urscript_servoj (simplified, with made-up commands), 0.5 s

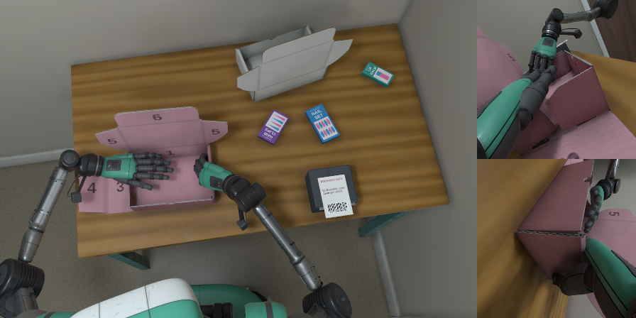R joints 20 33 -28 112 45 -51 -68, 529 -96 830, 70 -4 -72, 6 100 0, 5, tips 11 47 122, 21 66 125, 4 68 124, -13 68 121, -28 69 109. L joints 46 36 -43 71 115 -76 -79, 494 108 812, -14 -47 -87, -4 88 -47, 29, tips 56 -104 74, 27 -143 97, 5 -153 102, -18 -145 97, -40 -123 85. Torso joints 238. Base. Camera 127 -153 2111, 31 -1 -95, -5 -100 0
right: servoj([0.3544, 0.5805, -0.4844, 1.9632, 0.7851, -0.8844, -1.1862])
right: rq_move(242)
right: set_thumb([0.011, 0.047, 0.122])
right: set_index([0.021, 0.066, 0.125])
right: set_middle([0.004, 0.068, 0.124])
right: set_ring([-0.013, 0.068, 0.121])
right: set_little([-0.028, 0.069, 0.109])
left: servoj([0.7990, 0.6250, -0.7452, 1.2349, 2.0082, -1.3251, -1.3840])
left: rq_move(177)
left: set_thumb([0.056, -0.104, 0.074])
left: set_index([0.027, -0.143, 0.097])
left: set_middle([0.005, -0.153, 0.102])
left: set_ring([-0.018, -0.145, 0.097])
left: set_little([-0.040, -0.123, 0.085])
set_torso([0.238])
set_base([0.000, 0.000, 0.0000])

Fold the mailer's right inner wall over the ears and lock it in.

right: servoj([0.3351, 0.5830, -0.4988, 1.9189, 0.8051, -0.8210, -1.2464])
right: rq_move(255)
right: set_thumb([0.016, 0.054, 0.119])
right: set_index([0.021, 0.063, 0.123])
right: set_middle([0.004, 0.069, 0.124])
right: set_ring([-0.013, 0.066, 0.121])
left: servoj([0.8073, 0.6172, -0.7479, 1.2216, 2.0069, -1.3297, -1.3835])
left: set_thumb([0.055, -0.104, 0.074])
left: set_middle([0.005, -0.153, 0.101])
left: set_little([-0.040, -0.122, 0.085])
set_torso([0.237])
set_base([0.000, 0.000, -0.0001])
